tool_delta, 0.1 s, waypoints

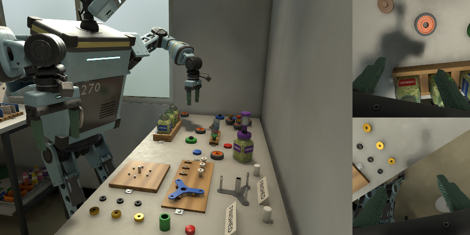R -283 228 590, 0 100 1, -54 1 -84, 80. L 94 329 1423, 0 100 0, -53 0 -85, 80. Base. Camera 494, 0 28 96, 100 0 0

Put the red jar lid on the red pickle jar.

R500500500499501500500 L500500499500500499500 B496513491
